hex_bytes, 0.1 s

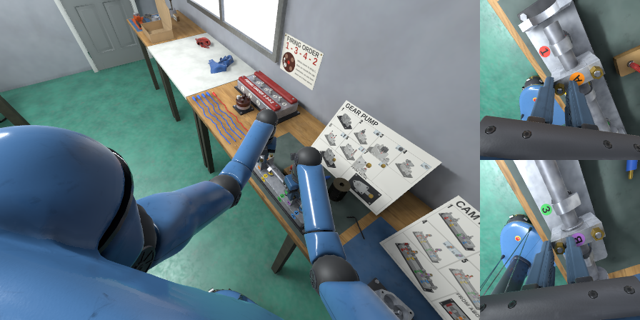R 207 726 407, 0 100 0, 95 0 31, 20. L 96 726 587, 0 100 0, 99 0 -13, 20. Base. Camera 846, 0 78 62, 100 0 0

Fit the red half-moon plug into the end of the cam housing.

8007FF780800800800CA47F480178D8007FF7E4CA5800800800
